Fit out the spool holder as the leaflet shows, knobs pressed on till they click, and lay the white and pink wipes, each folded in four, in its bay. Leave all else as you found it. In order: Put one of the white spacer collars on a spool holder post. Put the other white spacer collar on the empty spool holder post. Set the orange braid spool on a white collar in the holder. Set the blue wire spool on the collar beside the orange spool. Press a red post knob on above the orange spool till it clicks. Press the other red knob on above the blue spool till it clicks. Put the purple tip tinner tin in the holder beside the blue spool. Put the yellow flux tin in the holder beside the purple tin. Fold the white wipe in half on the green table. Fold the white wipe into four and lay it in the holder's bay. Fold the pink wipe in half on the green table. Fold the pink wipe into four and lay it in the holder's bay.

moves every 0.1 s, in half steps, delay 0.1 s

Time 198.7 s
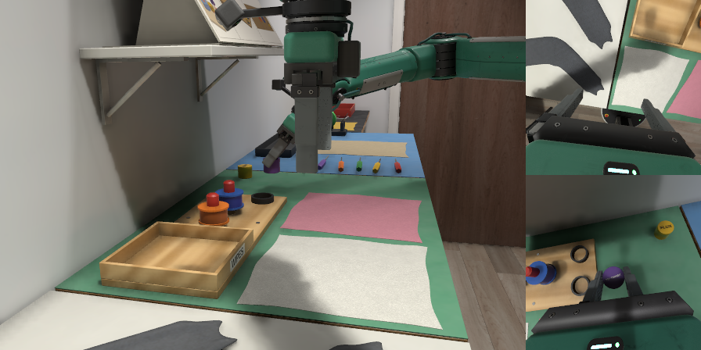C514 R500562513442580515525500597037e612503553 L516529377500600500525500597110e552486292

R417500444e413500432
R421500447
R443512461
R467520478
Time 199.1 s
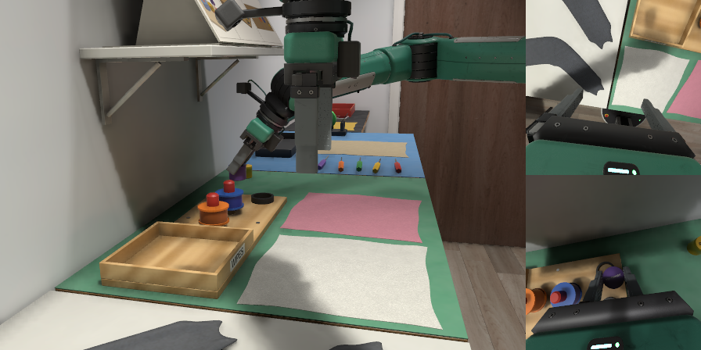C514 R482563501442580515525500597037e594504539 L516529377500600500525500597110e552486292

R487522494
R498516498
R502508502
hold
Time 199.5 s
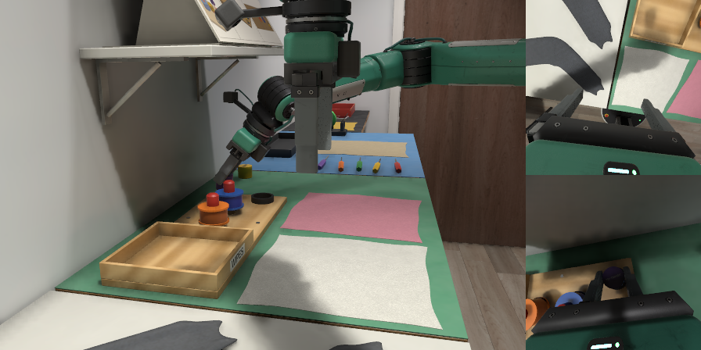C514 R477567498442580515525500597037e590506534 L516529377500600500525500597110e552486292

hold
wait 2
R504498501
hold
hold
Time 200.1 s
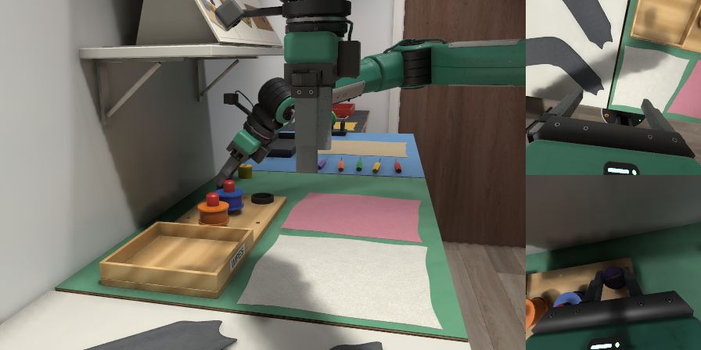C514 R477568498442580515525500597037e590507535 L516529377500600500524500597110e552486292

hold
R500508502
R500518502
R500522500
R500520498500500500512
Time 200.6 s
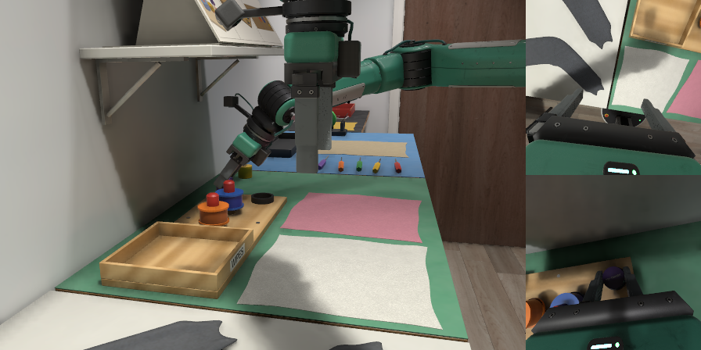C514 R477571498442580515525500597037e590509534 L516529377500600500525500597110e552486292

R502512500
hold
hold
hold
